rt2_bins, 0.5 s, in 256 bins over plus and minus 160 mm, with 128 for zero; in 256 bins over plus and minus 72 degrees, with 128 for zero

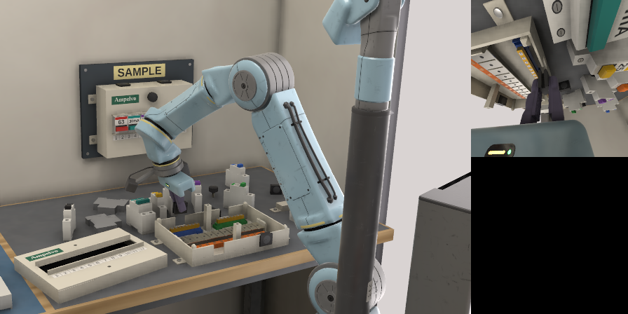R 548 -39 69, -7 -27 -96, 96 -27 1, 12. Base. Camera -511 980 621, 63 -72 -28, -75 -66 4

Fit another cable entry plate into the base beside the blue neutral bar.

0 128 128 118 128 128 128 241 128 128 128
